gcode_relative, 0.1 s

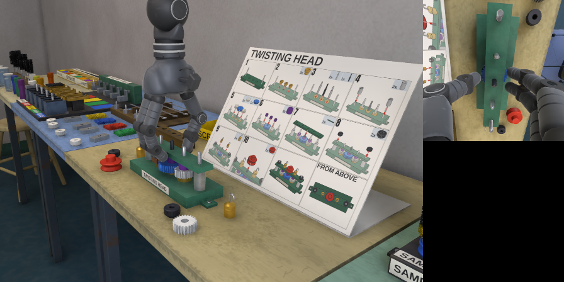R 606 28 78, 1 -1 -100, -99 -14 -1, 46, tips 0 -35 177, 15 33 178, -15 33 178. Base. Camera 316 -657 334, 46 83 -31, 88 -48 0

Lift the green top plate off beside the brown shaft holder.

G91 G1 X-0.2 Y-0.1 Z-0.3 A0.0 B0.0 C0.0 S43.3
M100 (thumb) 0.0 2.1 0.0
M100 (index) 0.0 -2.1 0.1
M100 (middle) 0.0 -1.6 0.1
